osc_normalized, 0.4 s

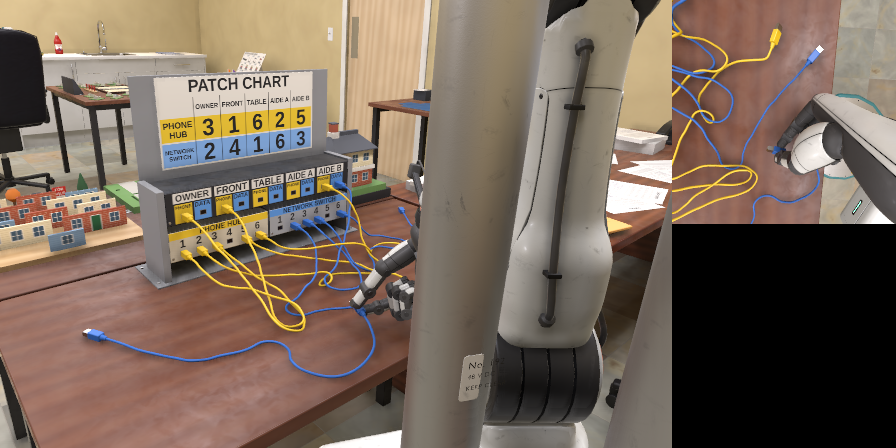R 460 21 47, 21 76 -61, 0 -63 -78, 0, tips 17 51 177, 23 78 178, 9 65 88, -14 62 78, -32 60 71. Base. Camera -304 305 508, 90 -26 -36, -27 -96 2

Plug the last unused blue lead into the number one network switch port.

[0.002, 0.002, -0.014, 0.006, 0.000, 0.002, 1.00, 0.000, -0.027, 0.013, -0.005, 0.022, 0.012, 0.000, -0.004, 0.006, 0.000, 0.000, 0.000, 0.001, -0.006, 0.000, 0.000, 0.000, 0.000]
